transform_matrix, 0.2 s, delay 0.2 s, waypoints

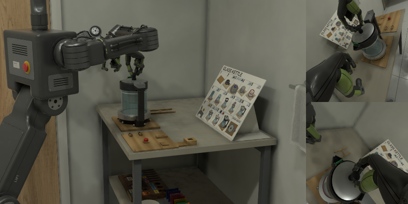R 539 52 245, 0 1 -100, 100 -6 0, 19, tips 7 31 123, 25 64 125, 6 66 125, -10 43 56, -22 42 51. L 555 250 220, -1 2 -100, -37 93 2, 20, tips 17 -23 106, 17 -72 107, 6 -44 74, -10 -40 66, -21 -39 60. Base. Camera -841 -1546 623, 67 71 -24, 73 -69 0
right matrix: 0.059 0.998 -0.005 0.539 0.998 -0.059 0.005 0.052 0.005 -0.005 -1.000 0.245; gripper: 0.019; thumb: 0.007 0.031 0.123; index: 0.025 0.064 0.125; middle: 0.006 0.066 0.125; ring: -0.010 0.043 0.056; little: -0.022 0.042 0.051
left matrix: -0.928 -0.372 -0.011 0.555 -0.372 0.928 0.016 0.250 0.004 0.019 -1.000 0.220; gripper: 0.020; thumb: 0.017 -0.023 0.106; index: 0.017 -0.072 0.107; middle: 0.006 -0.044 0.074; ring: -0.010 -0.040 0.066; little: -0.021 -0.039 0.060
base: 0.000 0.000 0.000

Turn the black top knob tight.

right matrix: -0.010 1.000 -0.010 0.540 1.000 0.010 0.002 0.050 0.002 -0.010 -1.000 0.244; gripper: 0.004; thumb: 0.017 0.066 0.108; index: 0.021 0.047 0.118; middle: 0.005 0.049 0.117; ring: -0.011 0.042 0.056; little: -0.021 0.041 0.051
left matrix: -0.927 -0.376 -0.011 0.556 -0.376 0.926 0.018 0.250 0.003 0.021 -1.000 0.220; thumb: 0.017 -0.022 0.106; index: 0.017 -0.072 0.108; ring: -0.010 -0.041 0.066
